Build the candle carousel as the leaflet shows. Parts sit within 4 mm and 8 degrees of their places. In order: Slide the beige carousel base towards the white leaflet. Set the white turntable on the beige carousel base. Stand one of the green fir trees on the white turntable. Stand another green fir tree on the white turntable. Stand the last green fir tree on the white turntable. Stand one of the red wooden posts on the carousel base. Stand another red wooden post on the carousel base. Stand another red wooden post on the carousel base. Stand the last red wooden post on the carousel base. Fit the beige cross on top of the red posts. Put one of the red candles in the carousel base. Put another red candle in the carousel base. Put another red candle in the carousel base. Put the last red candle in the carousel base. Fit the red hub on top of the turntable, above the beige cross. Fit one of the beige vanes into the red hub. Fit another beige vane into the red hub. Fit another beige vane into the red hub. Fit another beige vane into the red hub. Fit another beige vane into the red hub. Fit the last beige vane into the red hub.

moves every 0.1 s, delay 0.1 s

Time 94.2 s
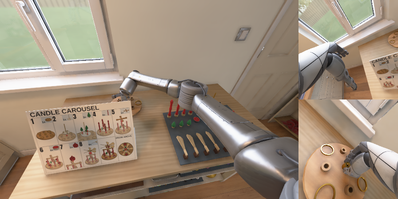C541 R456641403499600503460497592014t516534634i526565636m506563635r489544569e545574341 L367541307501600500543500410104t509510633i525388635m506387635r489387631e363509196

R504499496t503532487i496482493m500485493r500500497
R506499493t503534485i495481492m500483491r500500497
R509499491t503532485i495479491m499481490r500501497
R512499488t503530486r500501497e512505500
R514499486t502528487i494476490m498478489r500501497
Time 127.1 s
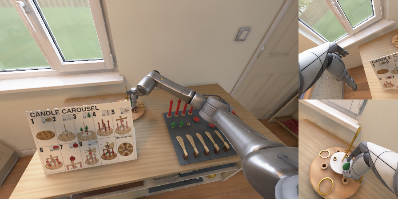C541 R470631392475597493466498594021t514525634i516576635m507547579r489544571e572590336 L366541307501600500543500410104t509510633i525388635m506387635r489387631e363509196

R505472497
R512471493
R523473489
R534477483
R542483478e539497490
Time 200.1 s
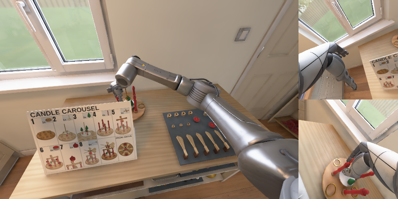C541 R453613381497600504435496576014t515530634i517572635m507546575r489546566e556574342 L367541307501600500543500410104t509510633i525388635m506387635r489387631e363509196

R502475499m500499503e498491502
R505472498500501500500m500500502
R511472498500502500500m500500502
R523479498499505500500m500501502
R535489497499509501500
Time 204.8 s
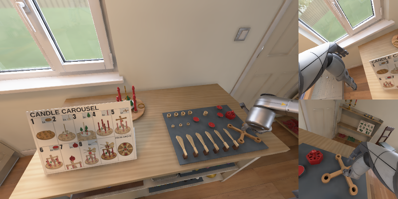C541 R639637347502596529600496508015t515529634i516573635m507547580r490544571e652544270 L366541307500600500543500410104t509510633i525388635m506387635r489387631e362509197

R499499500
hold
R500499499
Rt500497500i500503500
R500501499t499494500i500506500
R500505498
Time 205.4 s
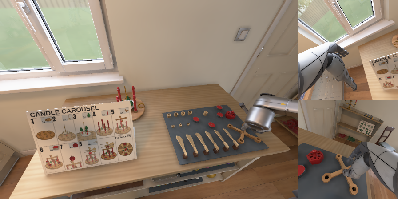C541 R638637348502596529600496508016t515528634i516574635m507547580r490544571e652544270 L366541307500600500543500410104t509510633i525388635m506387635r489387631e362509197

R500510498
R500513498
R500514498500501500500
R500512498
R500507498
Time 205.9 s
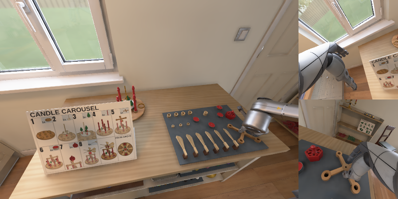C541 R639643347502596529600496508024t514523634i516579635m507547580r490544571e653549271 L366541307500600500543500410104t509510633i525388635m506387635r489387631e362509197

R500503499
hold
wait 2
Rt501503500i500498500
Rt501505500i500496500
hold
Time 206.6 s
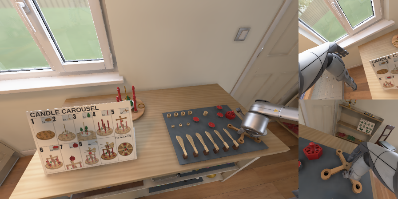C541 R639645347502596529600496507023t514523634i516578635m507547580r490544571e653552271 L366541307500600500543500410104t509510633i525388635m506387635r489387631e362509197

Rt501504500i500496500
Ri500496500
Rt501503500i500496500
Rt501503500i500496500
Rt500501500i500498500
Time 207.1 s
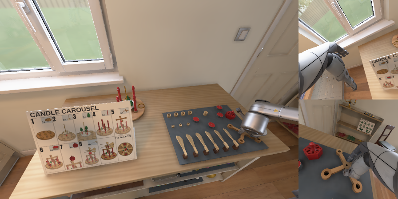C541 R639645347502596529600496507015t515529634i516573636m507547580r490544571e653552271 L366541307500600500543500410104t509510633i525388635m506387635r489387631e362509197

Rt500505499i501494499m500500498r500500499
Rt500510497i501490497m500500496r500500497
R500497499t500510497i501489497
R500493499t501511497i501489497m500500497r500500497
R498487500t500510498i501491498m500500497r500500497
R494480502500499500500t500506499i501495499m500500497r500500497
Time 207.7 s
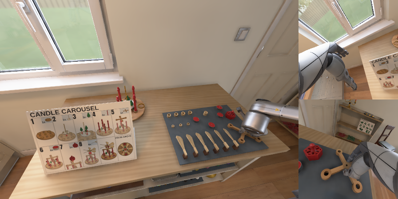C541 R638644347502596529600496508013t515530634i516571635m507547575r490544567e652551271 L366541307500600500543500410104t509510633i525388635m506387635r489387631e362509197

R485476506500496501500t500505499i501496499m500500497r500500497
R474476512500494500500t500505499m500501497r500501498
R464478517500492500500t500505499i500495499m500501499
R457480521500490500500t500506499
R454481523501489500500t500506499
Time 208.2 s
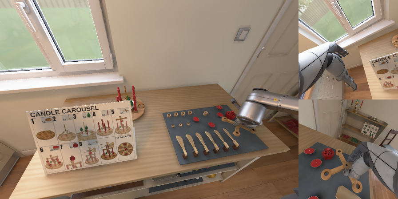C541 R625632353499596529598496518014t515530634i516572635m507548571r490544564e652548273 L366541307500600500543500410104t509510633i525388635m506387635r489387631e362509197

R453482523501489500500t500505499
R453482522500489501500t500506499i501493499
R453481522500489501500t500506499m500500499r500501499
R453481522500489500500t500507498i501492498
R453482522501489500500t500506499i501494499
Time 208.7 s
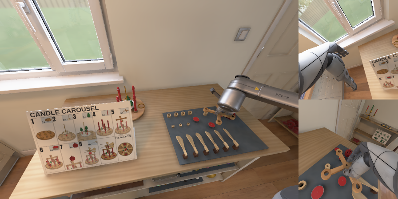C541 R599622366493596528593496538014t515530634i516572636m507548571r490545563e647561287 L366541307500600500543500410104t509510633i525388635m506387635r489387631e362509197

R453482521501489500500t500505499
R453483519500489501500t500505499i501495499
R451483517500487501500t500505499m500500501r500500501
R450484514501486500500t500506498i501494498e476512530
R449485512501486500500t500505499i500495499e476504530
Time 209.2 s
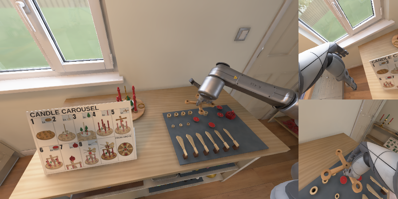C541 R572613376487596526582496557014t515530634i517572636m507548571r489546563e635568305 L366541307500600500543500410104t509510633i525388635m506387635r489387631e362509197

R449485511500486501500t500506499e474493531
R449485512500485501500t500507499i500494499e473495529
R449485511500485501500t500508498i501492498m500500499r500500499e471501527
R449485511501485500500t500509498i501490498m500500498r499501498
R449485511501485500500t500510497i502489497m500501497r499501497
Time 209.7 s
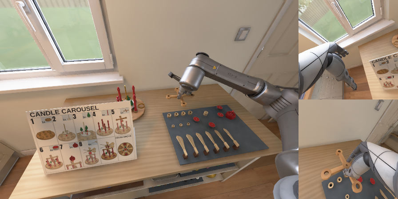C541 R543605382480596521563496577014t515530634i516572636m507548571r489546563e620568321 L366540307500600500543500410104t509510633i525388635m506387635r489387631e363509197

R450485511500485501500t500511497i502489497
R449486510500485501500t500511497i502489497
R448487510501484501500t500511497e467502519
R448488510501484501500t500511497m500500499
R449489509500484501500t500511497
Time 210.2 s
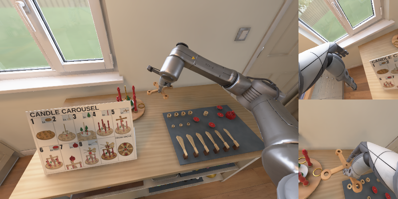C541 R514598388475596515538495592014t515530634i517571635m507549568r489547561e602567333 L366541307500600500543500410104t509510633i525388635m506387635r489387631e363509197

R449488509500484501500t500511497
R448488510501483501500t500511497
R448488510501483501500t500511497e462498512
R449489509501484501500t500511497e462500510
R450490509501484501500t500511497e462500508
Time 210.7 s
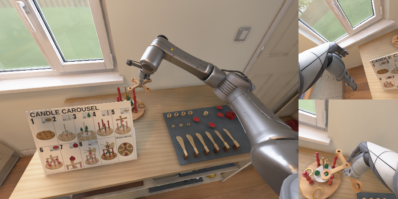C541 R485592392472596506507496600014t515530634i517571635m507549568r489547561e582565341 L366541307500600500543500410104t509510633i525388635m506387635r489387631e363509196

R454495509500485501500t500511497
R463502507500488502500t500511497
R476506504501492502500t500511497
R488507502501496501500t500511497
R497505501501498501500t500511497
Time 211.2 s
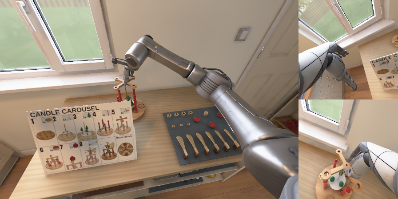C541 R464592396472596500485496599014t515530634i517571635m507549567r489546561e565564344 L367541307501600500543500410104t509510633i525388635m506387635r489387631e363509196

Rt500508498i501493498
R502500499t499505499i500496499m500499501r500500501
Rt499505499m500499503r500499502
Rt499505499
Rt500505499m500500503r501499502
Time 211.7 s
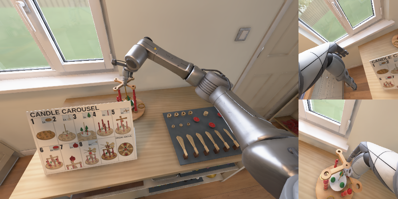C541 R463593396471596500484495599014t515530634i516572635m507548569r489546562e564566344 L367541307501600500543500410104t509510633i525388635m506387635r489387631e363509196

hold
R503499499
hold
Rt500505499
Rt500505499
Rt500505499r500500501
Rt500505499
R502500498t500505499
R501501498500501500500t500505499
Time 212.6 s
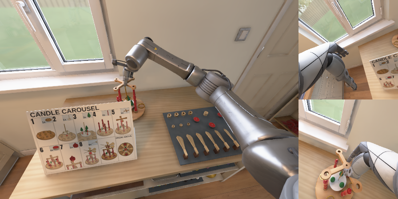C541 R464593396471596500484495599014t515529634i516572635m507548571r489545564e564566344 L367541307501600500543500410104t509510633i525388635m506387635r489387631e363509196

R501504498t500505499
R501506498499501501500t500505499
R501510498t500505499
R501513498t500505499
R501516499t499505499
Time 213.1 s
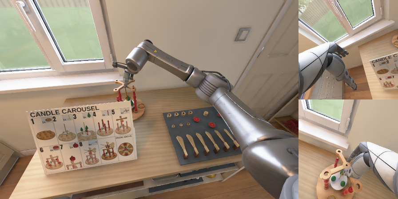C541 R464596395470595500486496599014t515529634i516572635m507548571r489545564e565568343 L367541307501600500543500410104t509510633i525388635m506387635r489387631e363509196

R501518499t499505499
R502517499t499505499
R501513499t499505499
R501510499t499505499
R502508499t499505499e498509498
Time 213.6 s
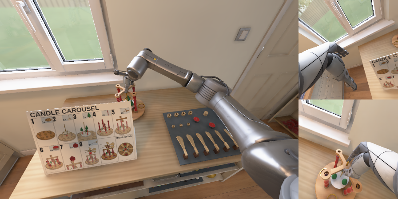C541 R464606395470595500485496599015t515529634i516572635m507548572r489545564e565572342 L367541307501600500543500410104t509510633i525388635m506387635r489387631e363509196

R502505499t499505499
R501503499t499505499
Rt499505499
Rt499505499
Rt499505499
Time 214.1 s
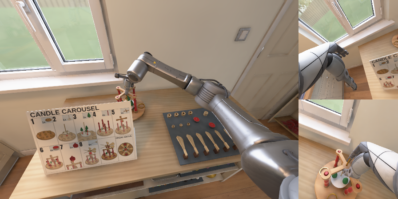C541 R464609395470595500485496599015t515529634i516572635m507548572r489545564e565575342 L367541307501600500543500410104t509510633i525388635m506387635r489387631e363509196

Rt499505499
Rt499504499i500496499
Rt500501500i500499500
Rt500499500i500501500
hold
Rt500499500i500501500
Rt500499500i500501500
Rt499497500i500503500
Rt499496500i500504500m500500501r500500501
Rm500499504r500499504
Rm499499506r500499505
Rt500499500m499500506r500499504
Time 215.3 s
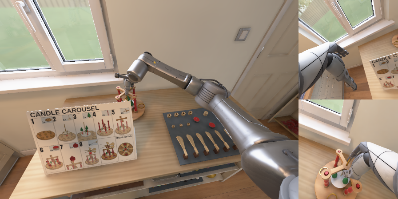C541 R464609395470595500485496599022t514525634i516577635m507548573r490545566e565575342 L367541307501600500543500410104t509510633i525388635m506387635r489387631e363509196

R501495499m500500502r500499503
R501490499m500500502
R502482499m500500502
R504476499
R512475500500501499500
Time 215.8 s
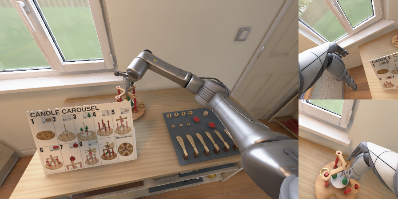C541 R464605395470595500486496599023t514524634i516578636m507547579r490543571e565572342 L367541307501600500543500410104t509510633i525388635m506387635r489387631e363509196

R521479500500502498500
R534489500500503497500
R545499499500503497500e531501495
R552506499500503497500e539506491
R554509500500503497500e539506489
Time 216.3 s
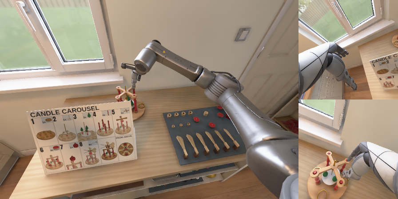C541 R478597396474596501489496599023t514524634i516578636m507547580r490543571e576568342 L367541307501600500543500410104t509510633i525388635m506387635r489387631e363509197

R554510500500503497500
R554510499499503497500
R553510499499504496500
R553510500500504496500
R554510500500503497500
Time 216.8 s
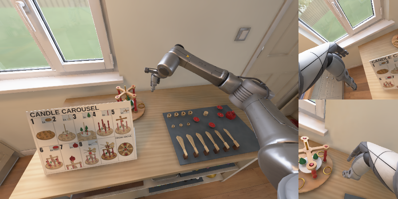C541 R507603396479598503496496600023t514524634i516578636m507547580r490543571e598569335 L366541307501600500543500410104t509510633i525388635m506387635r489387631e363509196

R554510500499503497500e535500479
R554509499499503497500e531500479
R554509500499503497500e530498478
R554510500500503497500e529497477
R553510499500503497500
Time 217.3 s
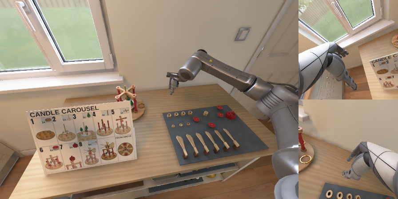C541 R536608397485599503501497600023t514524634i516578636m507547580r490543571e618568323 L366541307501600500543500410104t509510633i525388635m506387635r489387631e363509197

R553511498500503497500
R553511498499503497500
R553512498499503497500
R553512498500503498500
R553512498500503498500
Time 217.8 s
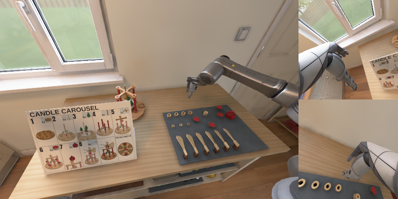C541 R566615397491600503507497600023t514524634i516578636m507547580r490543571e632564310 L366540307501600500543500410104t509510633i525388635m506387635r489387631e363509197

R553512497499503497500
R552512498499503497500
R552512498500503498500
R552511498500503498500
R553511498500502497500
